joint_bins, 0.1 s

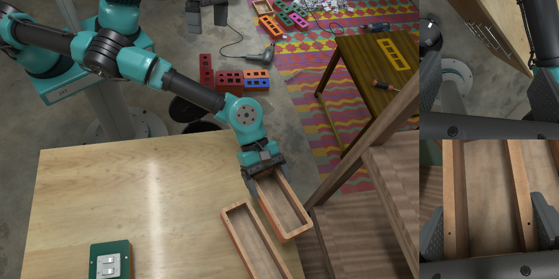R joints -28 81 37 -76 43 -98, 929 142 987, 81 -13 -57, -19 -98 -5, 79. L joints -16 5 115 -18 39 -141, 536 230 1169, 41 -23 -88, 19 -92 33, 94. Camera 1078 -166 1707, -41 31 -86, 58 81 2

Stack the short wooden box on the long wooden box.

130 125 133 124 126 130 171 128 128 128 128 128 128 255
